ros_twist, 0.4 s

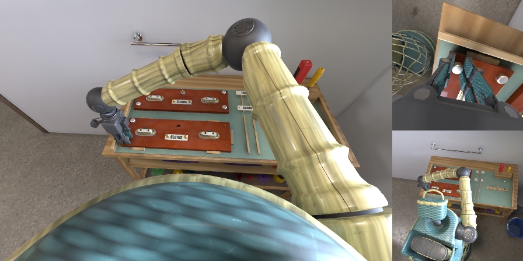R 445 417 49, -2 -1 -100, 98 17 -2, 22. Base. Camera 119 15 696, 55 13 -82, 22 -97 0

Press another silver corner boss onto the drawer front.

twist: {linear: {x: 0.001, y: 0.001, z: 0.008}, angular: {x: 0.00, y: 0.00, z: 0.00}}
gripper: {position: 0.000}
cmd_vel: {linear: {x: 0.000, y: 0.000}, angular: {z: 0.000}}
